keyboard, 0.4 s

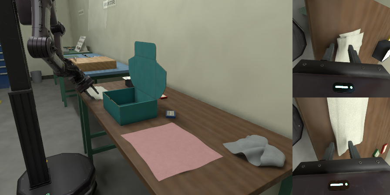R -347 417 1253, 50 82 28, 72 -57 40, 38. L -469 416 1472, 50 82 28, 71 -57 40, 39. Base. Camera 446, 0 33 94, 100 0 0

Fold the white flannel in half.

R> d1 r22 w1 k3 j5 z4 L> d1 r21 k3 j6 z5
